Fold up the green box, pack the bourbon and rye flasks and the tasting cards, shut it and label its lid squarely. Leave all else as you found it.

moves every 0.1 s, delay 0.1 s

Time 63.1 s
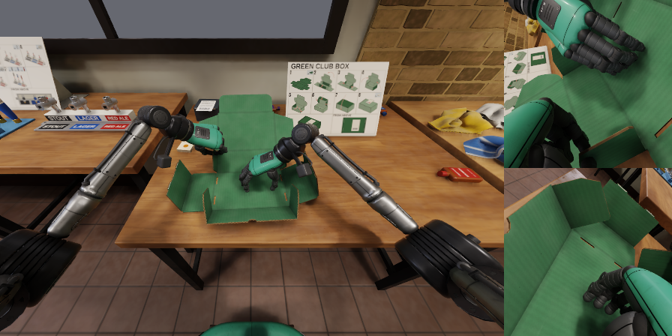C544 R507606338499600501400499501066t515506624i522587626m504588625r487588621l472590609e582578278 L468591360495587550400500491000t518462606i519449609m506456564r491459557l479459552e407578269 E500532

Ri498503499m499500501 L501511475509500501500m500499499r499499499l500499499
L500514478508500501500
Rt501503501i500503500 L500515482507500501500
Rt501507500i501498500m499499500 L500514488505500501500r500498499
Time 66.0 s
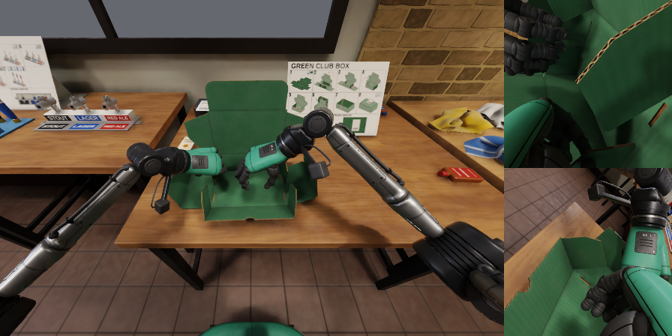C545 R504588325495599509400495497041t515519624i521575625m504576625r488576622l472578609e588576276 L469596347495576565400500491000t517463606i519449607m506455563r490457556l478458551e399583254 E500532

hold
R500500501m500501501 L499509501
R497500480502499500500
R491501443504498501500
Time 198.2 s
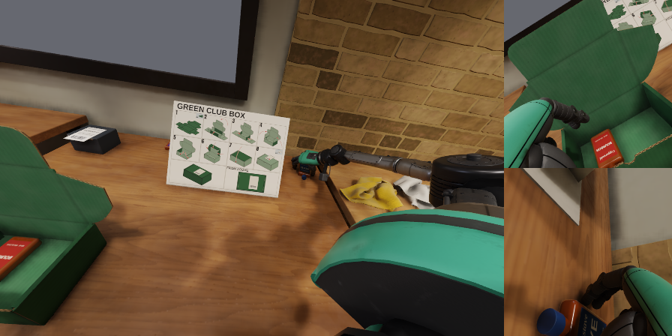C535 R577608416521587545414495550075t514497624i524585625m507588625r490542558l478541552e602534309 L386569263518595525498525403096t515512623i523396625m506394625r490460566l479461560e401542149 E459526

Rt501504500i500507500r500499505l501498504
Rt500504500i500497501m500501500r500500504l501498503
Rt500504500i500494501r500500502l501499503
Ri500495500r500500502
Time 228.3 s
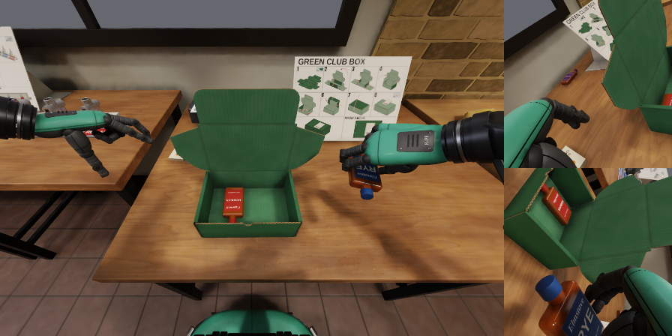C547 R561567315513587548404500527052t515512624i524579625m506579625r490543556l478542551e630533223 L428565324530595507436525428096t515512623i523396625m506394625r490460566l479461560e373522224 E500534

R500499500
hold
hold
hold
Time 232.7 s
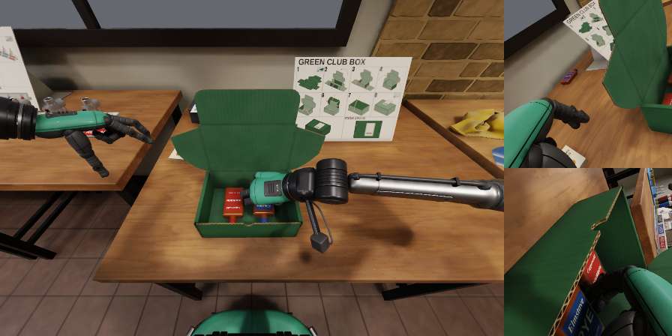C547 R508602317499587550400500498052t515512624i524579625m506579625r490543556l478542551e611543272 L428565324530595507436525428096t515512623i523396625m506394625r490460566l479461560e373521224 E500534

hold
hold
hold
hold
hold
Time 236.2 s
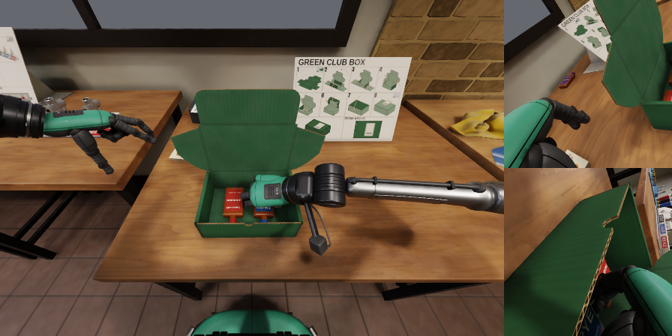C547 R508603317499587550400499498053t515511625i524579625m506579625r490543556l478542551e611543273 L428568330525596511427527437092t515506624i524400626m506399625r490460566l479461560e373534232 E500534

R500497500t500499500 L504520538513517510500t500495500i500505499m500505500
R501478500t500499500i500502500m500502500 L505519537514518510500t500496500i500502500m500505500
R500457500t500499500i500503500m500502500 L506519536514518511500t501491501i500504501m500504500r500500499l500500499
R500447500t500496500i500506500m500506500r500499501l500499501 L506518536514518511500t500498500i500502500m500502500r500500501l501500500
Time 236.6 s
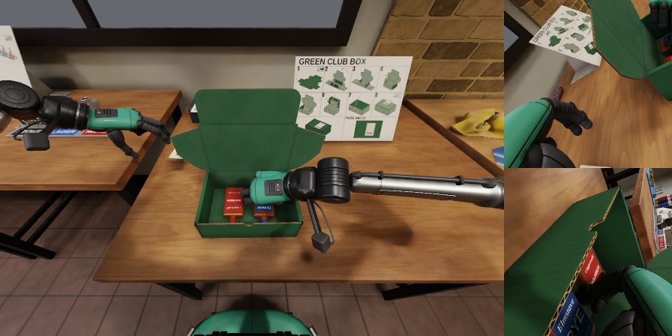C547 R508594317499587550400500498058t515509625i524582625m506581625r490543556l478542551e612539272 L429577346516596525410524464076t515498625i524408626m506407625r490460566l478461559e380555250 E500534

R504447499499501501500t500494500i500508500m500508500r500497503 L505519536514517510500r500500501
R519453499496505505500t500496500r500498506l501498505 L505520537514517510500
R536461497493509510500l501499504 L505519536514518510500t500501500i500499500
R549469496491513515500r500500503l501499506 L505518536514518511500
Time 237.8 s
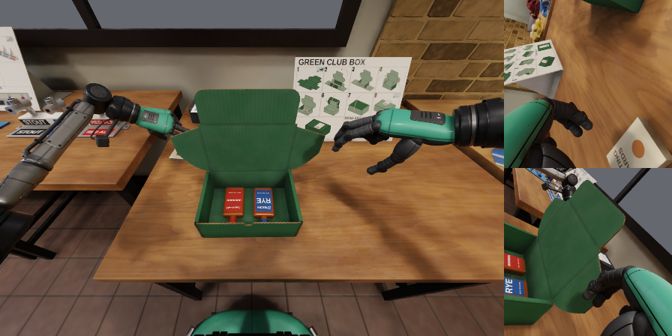C547 R559561320470594519425465556070t514504625i524589625m506589625r490540566l479539559e629532226 L432590373509587549401504510076t515499624i524408625m506407625r490460567l479461560e399561274 E500534

R520516547482514502500
R509512532488509500500
R503504512
hold
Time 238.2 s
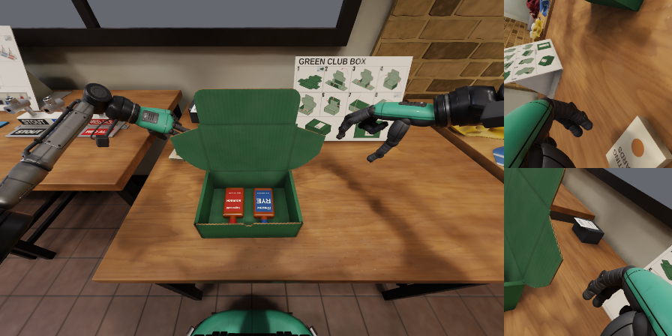C547 R564565333469595505434475571070t514504625i524589625m506589625r490540566l479539560e628533238 L432591373509587549401504510076t515499624i524408625m506407625r490460567l479461560e399561273 E500534

hold
hold
hold
hold
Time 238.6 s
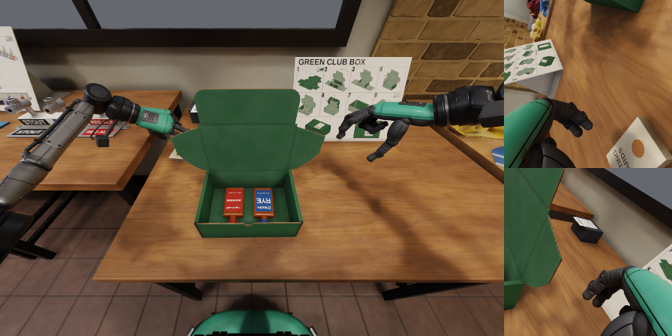C547 R564565333470595506434475571070t514504625i524589625m506589625r490540566l479539560e628533238 L432590373509587549401504510076t515499624i524408625m506407625r490460567l479461560e399561274 E500534

R500500500
hold
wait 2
L500515499500502500500t500498500i500501500m500501500r500500499
L500528499500504500500t500490501i500505501m500505500r500500498l500500499
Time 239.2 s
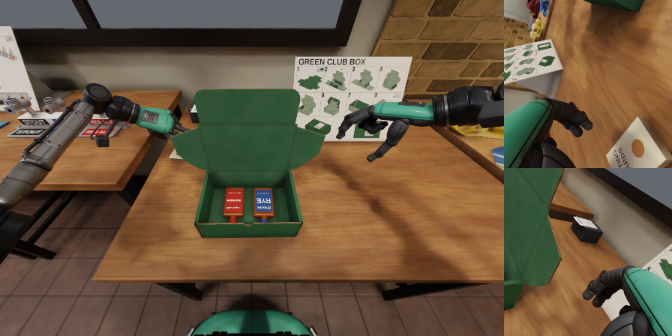C547 R564565333470595506434475571070t514504625i524589625m506589625r490540566l479539560e628533238 L432590373509587549401504510076t515499624i524408625m506407625r490460567l479461560e399561274 E500534

L500528499t500498500i500501500m500502500r500500499l499500500
L500518500t500490500i500505500m500506500r500500499l500500499
L499514499t500504499i500499499m500499500r500500501l500500501
L500512500
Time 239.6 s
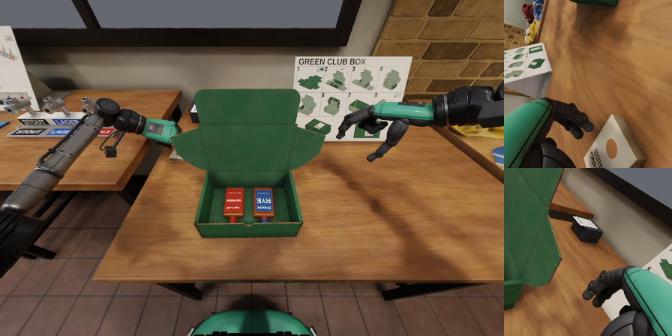C547 R564565333470595506434475571070t514504625i524589625m506589625r490540566l479539560e628533238 L432602372511587549401504514063t515491625i524412626m506412625r490460565l479461559e401565273 E500534

L500508500
Lt500502500i500499500
hold
hold
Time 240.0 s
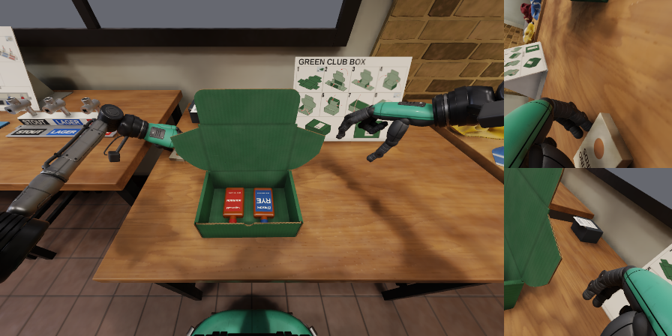C547 R564565333470595506434475571070t514504625i524589625m506589625r490540566l479539560e628533238 L432604373511587549401505514072t515497624i523410625m506410625r490460566l479461560e402565273 E500534

L500500500t500496500i500504500m500503500
L500499500t500495500i500506500m500505500
Lt500495500m500505500
Lt500495500i500506500m500505500
Lt500495500i500506500m500505500
Lt500496500m500505500
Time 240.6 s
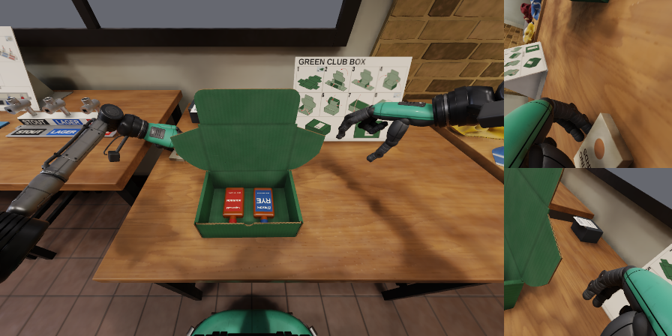C547 R564565333470595506434475571070t514504625i524589625m506589625r490540566l479539560e628533238 L432604372511587549401505514059t515490624i523417625m506416625r490460566l479461560e402565273 E500534

Lt500496500i501501500m500505500
Lt500501500m500502500
Lt500496500i500502500r500500499l500500499
Lt500490499i500505500m500503499r500500497l500500497
Lt501486499i499506500m500505499l501500497
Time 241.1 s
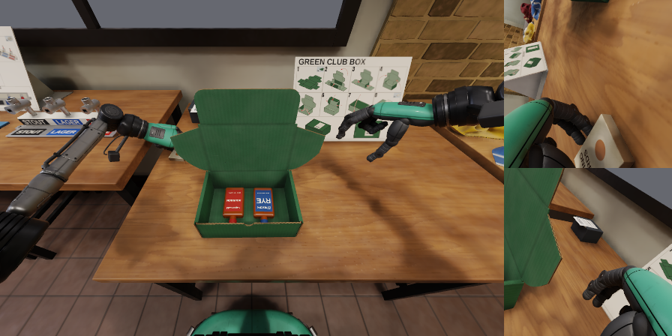C547 R564565333470595506434475571070t514504625i524589625m506589625r490540566l479539560e628533238 L432604373511587549401505514055t515489624i524418625m506419626r490460566l478461559e402565273 E500534

Lt501488499r500500497
Lt501487499i500508500m500507499r500500497l501499498
Lr500500497l501500498
Lr500500497l500500498
Lr500500497l500500498
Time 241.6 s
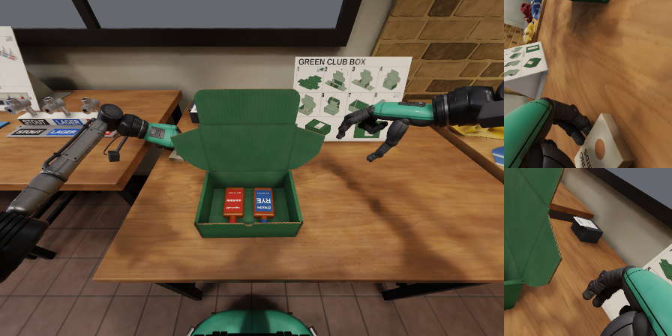C547 R564565333470595506434475571070t514504625i524589625m506589625r490540566l479539560e628533238 L432604373511587549401505514053t515487624i524419626m506420625r490460561l479460555e402565273 E500534

L500499500
L500493500r500499498l500499498
L500484500
L500476500
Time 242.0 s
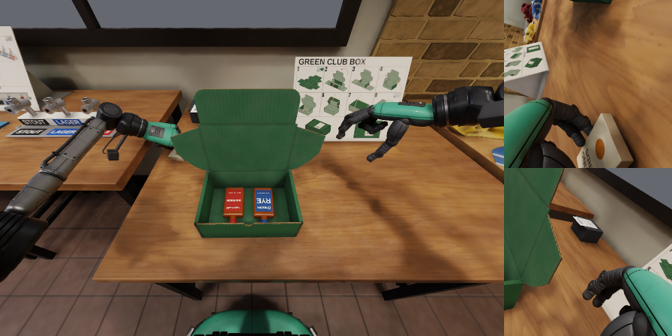C547 R564565333470595506434475571070t514504625i524589625m506589625r490540566l479539560e629533238 L432601372511587549401504514052t515487624i524419626m506422625r491459558l479459552e401564273 E500534

L500473500i498508499m500503500r499499499l500499499
L500481500
hold
Lm500503499r500499499
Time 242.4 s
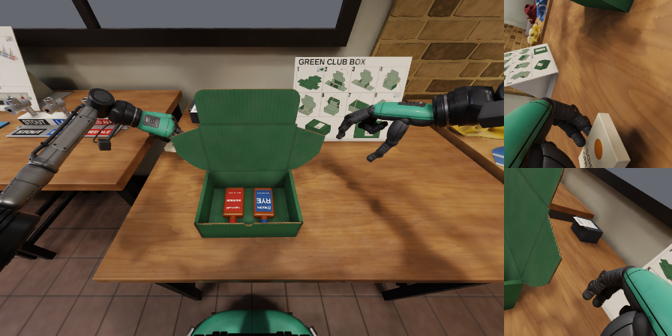C547 R564565333470595506434475571070t514504625i524589625m506589625r490540566l479539560e628533238 L432594373511587549401504514052t515487624i524419626m506422625r490459557l478458552e400562274 E500534

hold
L499496496
L496479482
L493460466e470491474
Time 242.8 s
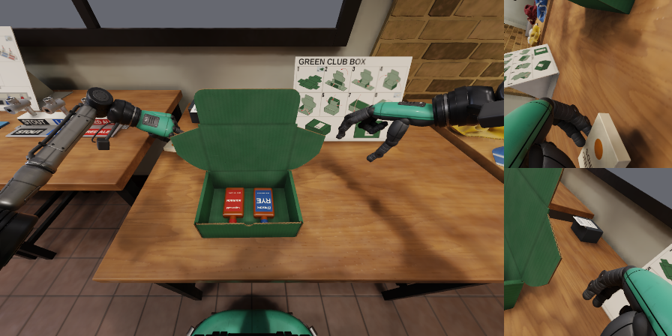C547 R564565333470595506434475571070t514504625i524589625m506589625r490540566l479539560e628533238 L431590369510587549401504514052t515487624i524419626m506422625r490458556l478458551e398562271 E500534

L492451458
L492450457500500499500
L492451457
L492451457
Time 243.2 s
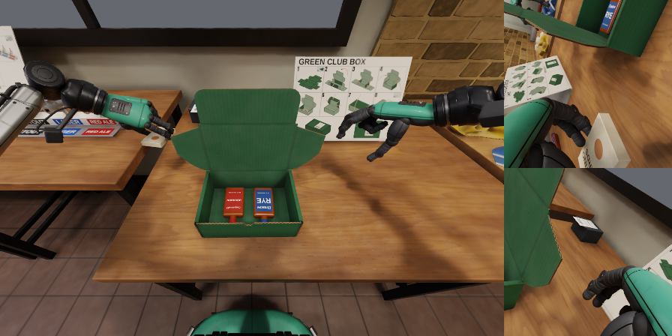C547 R564565333470595506434475571070t514504625i524589625m506589625r490540566l479539560e629533238 L428569352510586550401504513052t515487624i524419626m506422625r490458556l478458551e385556258 E500534

L492451457
L493451457e481474472
L495451456
L499453456
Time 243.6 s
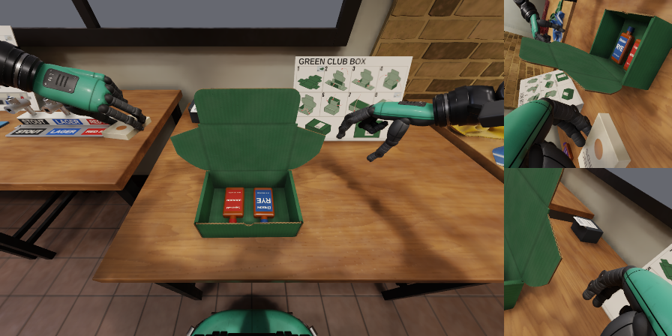C547 R564565333470595506434475571070t514504625i524589625m506589625r490540566l479539560e629533238 L426548333510586550401504513052t515487624i524419626m506422625r490458556l478458551e377545246 E500534

L514462456499499499500
L530475458
L545496469499498500500
L554514481500497500500
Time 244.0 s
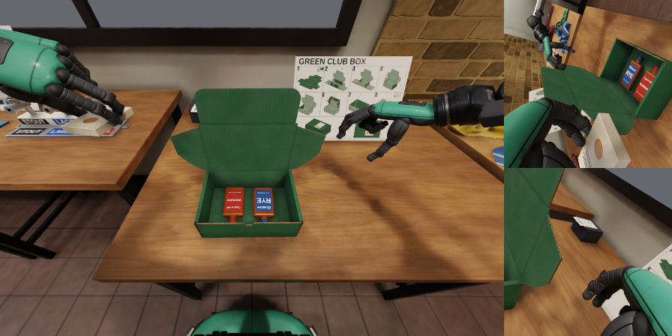C547 R564565333470595506434475571070t514504625i524589625m506589625r490540566l479539560e628533238 L437538317509586549401504511052t515487624i524419626m506422625r490458556l478458551e373536236 E500534

L558526491500497499500e505517518
L558531496500498499500e510526530
R500500500 L557532498500498499500
L557532498500498499500
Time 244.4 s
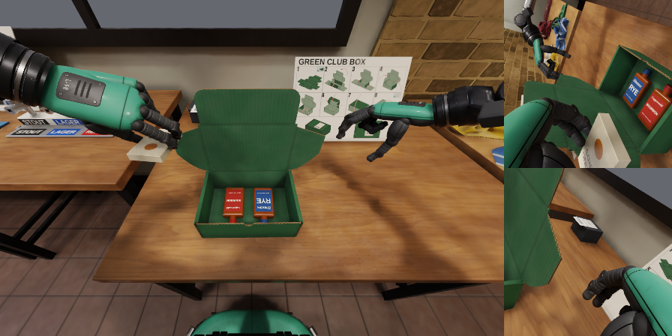C547 R564565333470595506434475571070t514504625i524589625m506589625r490540566l479539560e629533238 L461551314507587549400504507052t515487624i524419626m506422625r490458556l478458551e377546247 E500534

L558532498500498499500
L558533498501497499500
L558533498501497499500
L555534498501498499500
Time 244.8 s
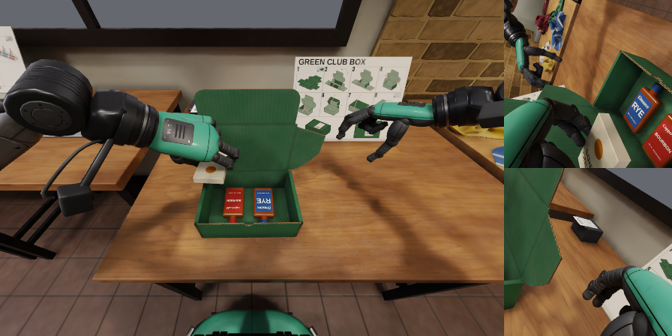C547 R564565333470595506434475571070t514504625i524589625m506589625r490540566l479539560e628533238 L485566314505587550400504503052t515487624i524419626m506422625r490458556l478458551e389558263 E500534

L541541498500498500500
L526549498
L512554499
L504554499
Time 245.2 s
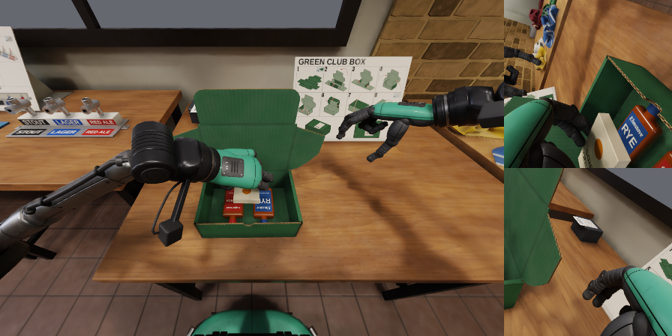C547 R564565333470595506434475571070t514504625i524589625m506589625r490540566l479539560e628533238 L498585313504587549400504501052t515487624i524419626m506422625r490458556l478458551e397569266 E500534

L500541500
L500524500
L500511500
hold
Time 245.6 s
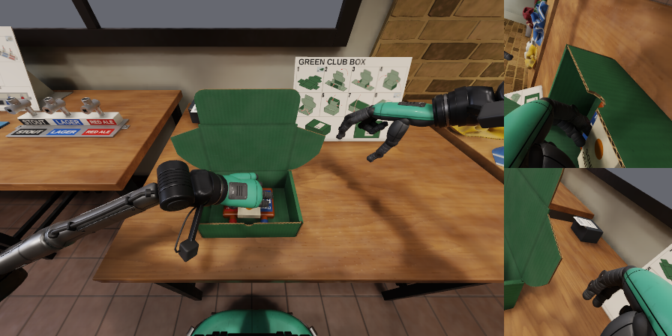C547 R564565333470595506434475571070t514504625i524589625m506589625r490540566l479539560e628533238 L498597313504587550400504501052t515487624i524419626m506422625r490458556l478458551e396572261 E500534

hold
hold
R498499512495505508500t501504500i500495500m500494500 Lt500494499i499504499m500501500
R497498524491509516500t501510500m500490500 Lt500501500i500501500m500501500
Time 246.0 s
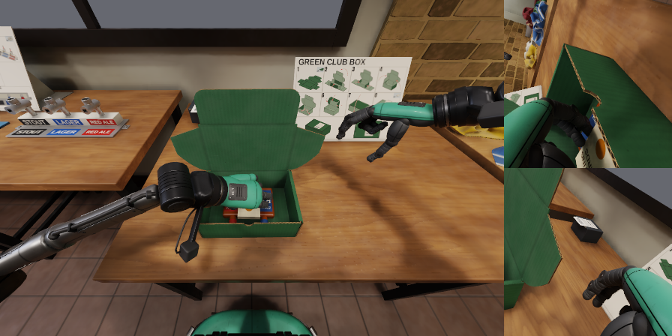C547 R564565335466594504437474573068t515504625i524588625m506588625r490540566l479539560e628533240 L498597314504587550400504501052t515487624i523418625m506422625r490458556l478458551e396573261 E500534

R496499529489511519500t500510500i500495500m500495500 L500500500500500500500i500499500m500499500
R496499529489511520500t500503500i500495500m500496500 L500496500t500501500i500498500m500498500
R496498528489511520500t500503500i500495500 L500477500t500502500i500498500m500497500
R496498528489512519500i500498500m500497499 L499456500500500499500t500503500i500497500m500496500
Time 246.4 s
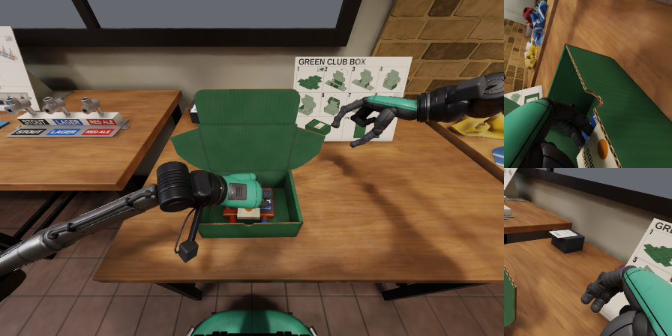C547 R561564347440580497458472586053t515512625i524581625m506580625r490540566l479539560e626536248 L498594314504587550400505501056t515489624i523416625m506420625r490458556l478458551e396571262 E500534

R495499527489512519500t501515498i499494499m500492498r500501498l500500498 L496446500500500496500t500508500i500492500m500490500r500501504l500501502
R495500525490511518500t500500499i500499500m500499500r500501500l501500500 L493449500499500494500i500494500l501503503
R497499516494507511500t500497500m500502501r500500501l500500501 L494468499r500503504l500502505
R499499506498503504500l500500501 Lr500501505
